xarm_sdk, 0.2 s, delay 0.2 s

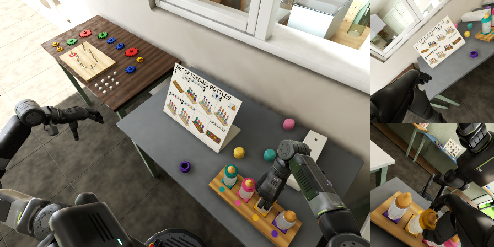R 407 -296 149, 0 0 -100, -97 26 0, 45, tips 15 14 124, 23 75 126, 6 73 125, -10 43 56, -22 42 51. L 330 434 293, 0 -1 -100, -94 34 0, 96, tips 15 12 123, 21 -106 124, 4 -106 125, -13 -107 122, -28 -104 102. Base. Camera 98 -199 974, 49 33 -81, 45 -89 -10
right.set_servo_cartesian([407.3, -295.6, 149.2, 180.0, -0.2, -104.8])
right.set_gripper_position(395)
right.move_thumb(15.3, 14.4, 124.4)
right.move_index(23.5, 74.5, 125.6)
right.move_middle(6.0, 73.3, 125.2)
right.move_ring(-10.4, 42.9, 55.7)
right.move_little(-22.1, 42.2, 51.0)
left.set_servo_cartesian([329.6, 434.0, 293.0, -179.7, -0.3, -109.7])
left.set_gripper_position(850)
left.move_thumb(15.0, 12.0, 123.1)
left.move_index(21.1, -105.7, 124.2)
left.move_middle(4.0, -106.2, 125.3)
left.move_ring(-12.5, -106.9, 121.5)
left.move_little(-28.1, -104.4, 102.2)
base.move(0.0, 0.0, 0.0)

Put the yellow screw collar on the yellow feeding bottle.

right.set_servo_cartesian([407.8, -296.4, 146.3, 180.0, 0.1, -152.2])
right.set_gripper_position(262)
right.move_thumb(17.1, 37.5, 120.3)
right.move_index(22.9, 63.0, 123.3)
right.move_middle(6.3, 62.0, 122.0)
right.move_ring(-10.6, 43.2, 55.4)
right.move_little(-21.5, 41.3, 50.7)
left.set_servo_cartesian([329.7, 433.2, 293.4, -179.8, -0.3, -109.7])
base.move(0.3, 0.1, 0.0)
